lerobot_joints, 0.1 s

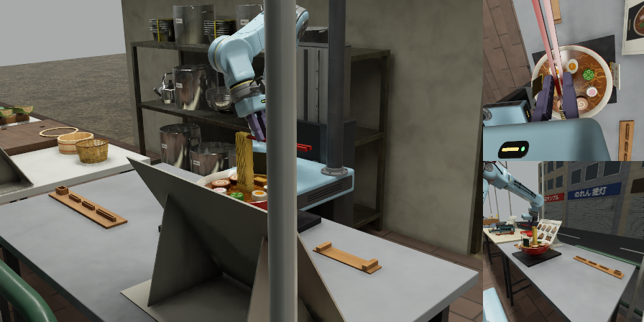R joints -65 34 -46 83 30 82 72, 489 411 238, -2 46 -89, 100 4 0, 14. Torso joints 449. Base. Camera 1310 1266 540, -64 -71 -29, -74 67 -3
{"j1.pos": -64.7, "j2.pos": 33.6, "j3.pos": -45.7, "j4.pos": 82.6, "j5.pos": 29.6, "j6.pos": 81.8, "j7.pos": 72.4, "grip.pos": 19, "t1.pos": 449.4, "forward.pos": 0.0, "left.pos": 0.0, "turn_left.pos": 0.0}

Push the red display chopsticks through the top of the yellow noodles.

{"j1.pos": -64.5, "j2.pos": 33.2, "j3.pos": -45.6, "j4.pos": 83.3, "j5.pos": 29.5, "j6.pos": 81.6, "j7.pos": 71.9, "grip.pos": 11, "t1.pos": 449.5, "forward.pos": 0.0, "left.pos": -0.1, "turn_left.pos": 0.0}
